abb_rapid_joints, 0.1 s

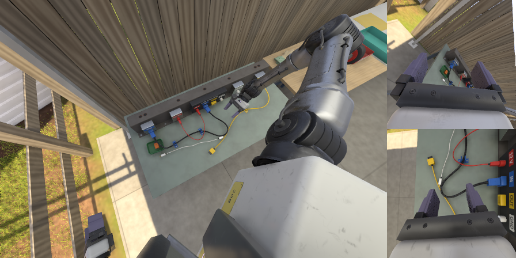R joints 19 93 -88 99 -3 35 -148, 209 -493 197, 25 66 -71, 93 -36 0, 58. L joints -17 6 18 131 -123 53 4, 412 276 340, 88 -41 -24, -14 -70 70, 94. Torso joints 634. Base. Head -57 69. Camera 190 -47 897, 20 -30 -93, -84 -54 0
T_ROB_R: MoveAbsJ [19.3,93.3,-87.6,99.3,-2.7,35.2,-147.9], vmax, fine, tool0;
T_ROB_R: g_MoveTo 58.4;
T_ROB_L: MoveAbsJ [-17.0,5.6,18.3,130.8,-122.9,52.6,4.4], vmax, fine, tool0;
T_ROB_L: g_MoveTo 94.0;
Set_torso [634.3];
Set_base [0.0,0.0,0.0];
Set_head [-57.2,68.7];

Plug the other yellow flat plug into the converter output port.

T_ROB_R: MoveAbsJ [18.1,88.9,-88.2,102.6,-3.9,28.4,-149.7], vmax, fine, tool0;
Set_base [-0.1,0.0,0.0];
Set_head [-57.1,68.7];
